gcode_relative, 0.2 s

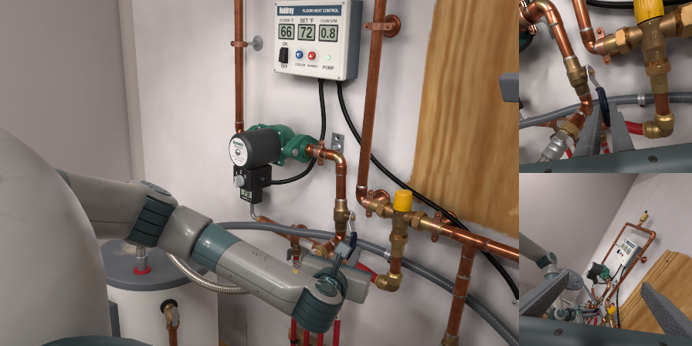R 559 -120 1455, 26 96 -12, 91 -20 37, 128. L 813 285 1003, 90 43 -9, 42 -90 -12, 15. Camera 65 -263 1484, 63 71 -32, 75 -66 1

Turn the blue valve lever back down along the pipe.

T1 G91 G1 X-0.1 Y0.0 Z0.0
T2 G91 G1 X12.5 Y-0.3 Z-0.4 A-0.4 B-10.4 C0.7 S8.7
